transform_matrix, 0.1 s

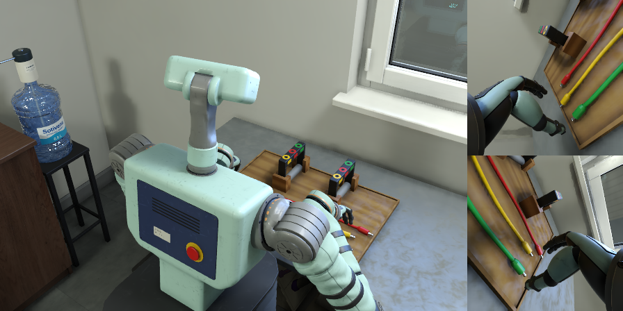R 412 -202 83, 13 -31 -94, 99 9 11, 66, tips 13 0 104, 18 78 106, 3 79 105. L 414 212 106, 8 32 -94, -99 -6 -11, 66, tips 13 0 105, 18 -78 106, 3 -79 105. Base. Camera -595 -571 1092, 65 49 -58, 58 -81 -3
right matrix: -0.046 0.990 0.131 0.412 0.946 0.085 -0.311 -0.202 -0.319 0.110 -0.941 0.083; gripper: 0.066; thumb: 0.013 0.000 0.104; index: 0.018 0.078 0.106; middle: 0.003 0.079 0.105
left matrix: 0.095 -0.992 0.081 0.414 -0.944 -0.064 0.325 0.212 -0.317 -0.108 -0.942 0.106; gripper: 0.066; thumb: 0.013 0.000 0.105; index: 0.018 -0.078 0.106; middle: 0.003 -0.079 0.105
base: 0.000 0.000 0.000

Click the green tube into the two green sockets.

right matrix: -0.046 0.990 0.131 0.411 0.946 0.085 -0.312 -0.203 -0.320 0.110 -0.941 0.078; gripper: 0.045; thumb: 0.013 0.012 0.105; index: 0.018 0.067 0.106; middle: 0.003 0.067 0.105
left matrix: 0.096 -0.992 0.081 0.414 -0.944 -0.065 0.324 0.212 -0.316 -0.108 -0.943 0.096; gripper: 0.045; thumb: 0.013 -0.012 0.105; index: 0.018 -0.067 0.106; middle: 0.003 -0.067 0.105
